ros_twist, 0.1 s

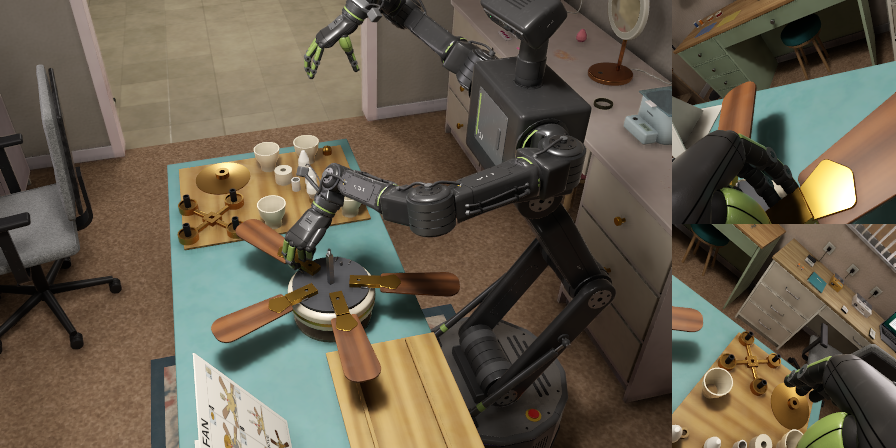R 406 -275 432, 0 0 -100, 100 0 0, 96, tips 15 -12 123, 21 106 124, 4 106 125, -13 107 122, -28 104 102. L 579 69 129, 8 -10 -99, -84 -55 -1, 23, tips 15 -27 124, 23 -66 125, 2 -64 124, -9 -40 59, -20 -38 54. Base. Camera 722 1291 1220, -15 -76 -63, -98 22 -4

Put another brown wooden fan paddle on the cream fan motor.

right_twist: {linear: {x: 0.000, y: 0.000, z: 0.000}, angular: {x: 0.00, y: 0.00, z: 0.00}}
right_gripper: {position: 0.096}
right_thumb: {thumb_x: 0.000, thumb_y: 0.000, thumb_z: 0.000}
right_index: {index_x: 0.000, index_y: 0.000, index_z: 0.000}
right_middle: {middle_x: 0.000, middle_y: 0.000, middle_z: 0.000}
right_ring: {ring_x: 0.000, ring_y: 0.000, ring_z: 0.000}
right_little: {little_x: 0.000, little_y: 0.000, little_z: 0.000}
left_twist: {linear: {x: 0.000, y: 0.000, z: 0.000}, angular: {x: 0.00, y: 0.00, z: 0.00}}
left_gripper: {position: 0.008}
left_thumb: {thumb_x: 0.000, thumb_y: 0.000, thumb_z: 0.000}
left_index: {index_x: 0.000, index_y: 0.000, index_z: 0.000}
left_middle: {middle_x: 0.000, middle_y: 0.000, middle_z: 0.000}
left_ring: {ring_x: 0.000, ring_y: 0.000, ring_z: 0.000}
left_little: {little_x: 0.000, little_y: 0.000, little_z: 0.000}
cmd_vel: {linear: {x: 0.000, y: 0.000}, angular: {z: 0.00}}
